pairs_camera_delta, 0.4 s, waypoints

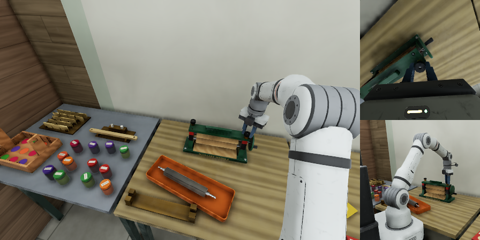R 325 63 790, 0 78 63, 71 44 -54, 28. Camera 728, 0 -78 -63

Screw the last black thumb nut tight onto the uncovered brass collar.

position x=+0 y=+0 z=+0 rotation rx=+0.0 ry=+44.1 rz=+35.9 grip=-10
